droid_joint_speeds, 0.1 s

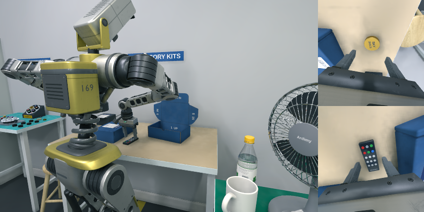R joints 72 -4 -107 87 62 -76 98, 350 95 36, 17 0 -99, -3 100 -1, 63. L joints 71 109 -109 122 65 -36 22, 274 455 78, 34 -1 -94, 3 100 0, 86. Torso joints 429. Base. Camera -439 -567 415, 85 49 -19, 50 -87 -1

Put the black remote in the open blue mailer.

[-0.08, -0.02, -0.04, -0.13, -0.05, 0.07, -0.05, 0.43, 0.00, 0.00, 0.00, -0.01, 0.01, 0.01, -0.01, 0.22, 0.001, 0.000, 0.000, 0.00]
